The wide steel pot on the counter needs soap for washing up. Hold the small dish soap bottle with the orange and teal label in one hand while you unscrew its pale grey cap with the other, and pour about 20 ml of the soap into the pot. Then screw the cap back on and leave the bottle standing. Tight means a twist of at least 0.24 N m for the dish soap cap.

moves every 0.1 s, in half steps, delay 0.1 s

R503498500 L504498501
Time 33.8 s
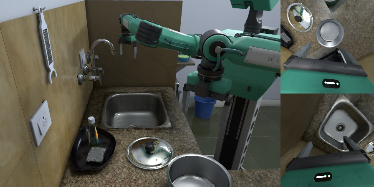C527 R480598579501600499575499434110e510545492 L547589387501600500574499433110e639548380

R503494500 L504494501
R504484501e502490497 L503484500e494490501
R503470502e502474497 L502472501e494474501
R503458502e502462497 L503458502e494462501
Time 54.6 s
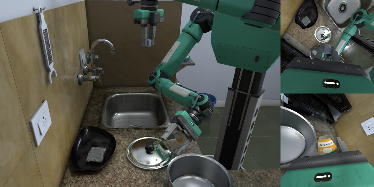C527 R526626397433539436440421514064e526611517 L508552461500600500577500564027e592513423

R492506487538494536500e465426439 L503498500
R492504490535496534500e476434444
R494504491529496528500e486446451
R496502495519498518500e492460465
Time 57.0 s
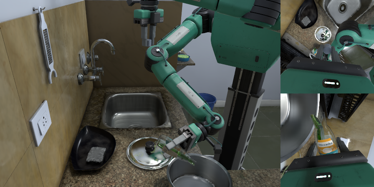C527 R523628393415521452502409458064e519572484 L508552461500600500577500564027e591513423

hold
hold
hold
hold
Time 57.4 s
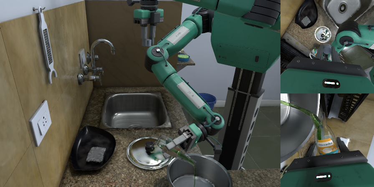C527 R523628393415521452502410457064e519572484 L508552461500600499577500564027e592513423

hold
hold
hold
hold
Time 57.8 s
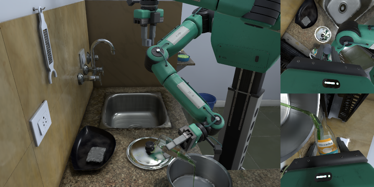C527 R523628393415521452502410457064e519572484 L508552461500600500577500564027e592513423

hold
R502498501496500495500e498488496
R500498503489500485500e491478499
R500498503481500472500
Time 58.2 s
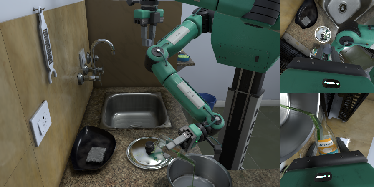C527 R523628393415522452501409458064e519571484 L508552461500600500577500564027e592513423

R503502502471500461500e473498528
R506500499463500455500
R509498497460500455500
R512498494461502461500
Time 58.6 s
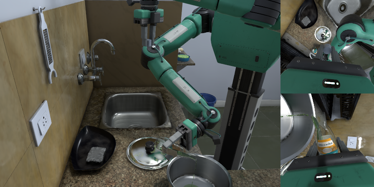C527 R523628393423534445473406480064e512571491 L508552461500600499577500564027e592513423

R515498493465502466500
R515498493472502473500
R511496495479502481500
R508496496488502489500
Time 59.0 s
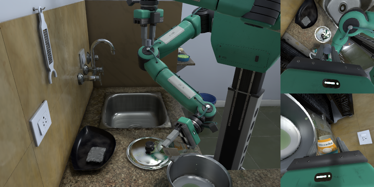C527 R525628392431537438451413502064e511575495 L508552461500600500577500564027e592513423

hold
hold
hold
hold
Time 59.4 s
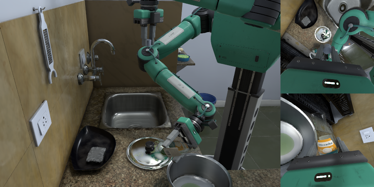C527 R525628391431538438448414505064e511575496 L508552461500600499577500564027e592513423

hold
hold
hold
hold
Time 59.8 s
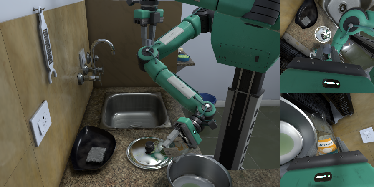C527 R525628391431538438449414505064e511575496 L508552461500600499577500564027e592513423

hold
hold
R505494506493500493500
R508492513486502485500
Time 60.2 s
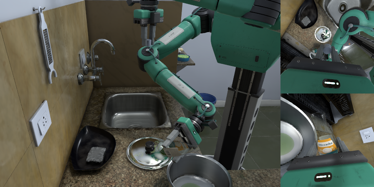C527 R525628391431538438449414505064e511575496 L508552461500600499577500564027e592513423

R507488525476506476500
R509484536468508465500
R502488560463512459500
R494490579461514461500
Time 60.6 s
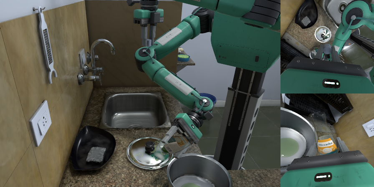C527 R526626397437539433433430523064e506580507 L508552461500600500577500564027e592513423

R483496598464516465500
R476498605467518467500 L504500501
R472502610472518471500 L504510501
R472502607475518473500 L506524499
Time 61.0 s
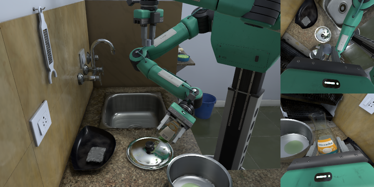C527 R523625415439538431422455544064e501585524 L508552461500600499577500564027e592513423

R467502604477518474500 L504550498
R465502600477516477500 L504574498
R459504593479514478500e488484604 L503602500e496556485
R455504588480514479500e489476600 L503620500e498564486
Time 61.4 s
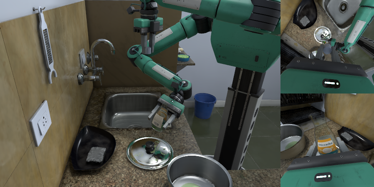C527 R516626436438538432422479559064e497586548 L508562461500600499577500564027e591519421

R451502573485512482500 L503628500e497570491
R453500560488510486500 L506626499e497568493
R464498541491506491500 L506598499
R483498525496504495500 L503562500
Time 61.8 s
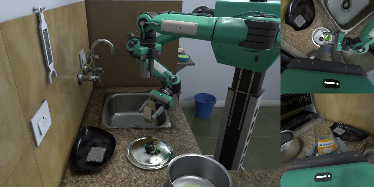C527 R504627454437538432426498568064e495579570 L508591461501600500577500564027e591535418

R495498511498502499500 L503530500
R499498504
hold
L504496501
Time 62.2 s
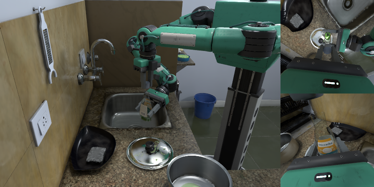C527 R502627456437538433427500568064e495579571 L508597461500600500577500564027e591537418

hold
hold
hold
hold
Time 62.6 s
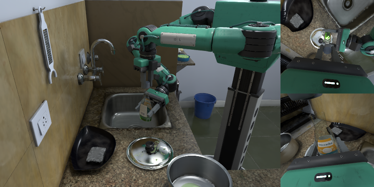C527 R502627456436538433427500569064e495579571 L508597461500600500577500564027e591537418

hold
L504510501
L502524501
L502532501
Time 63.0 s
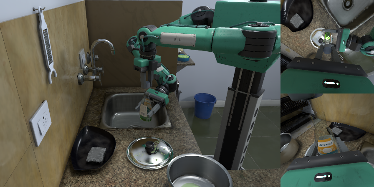C527 R502627456436538433427500569064e495579571 L508598461500600500577500564027e591538418

R503498500 L502530501
L504524501
R504498501500500500500 L504520501
L504512501
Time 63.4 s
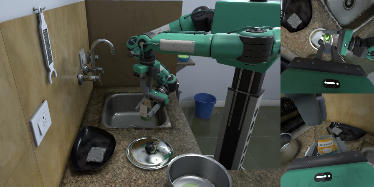C527 R502627456437538433427500569064e495579571 L508604461500600500577500564027e591542419

L503504500500504500500
R503496500 L502500501500522500500
L502498501500548500500e499498504
L504498501499578502500
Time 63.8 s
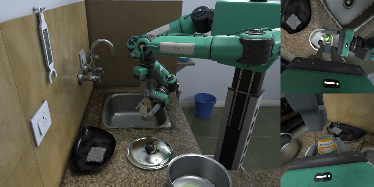C527 R502627456437538433427500569064e495579571 L508606461501600500583500555027e591543419

L504498501499602502500
L503498500499612502500e498500503
L503498500500616500500
L503498500497614500500
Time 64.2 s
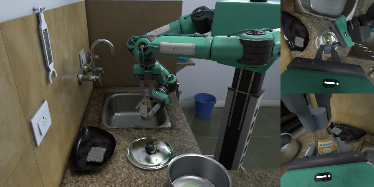C527 R502627456436537432427500569064e495579571 L508606461500600500600500496027e591543418

L503498502497616500500e499498504
L504498501497614500500
R503498500501500498500 L503498500500616500500
L503498500500616500500e495504507
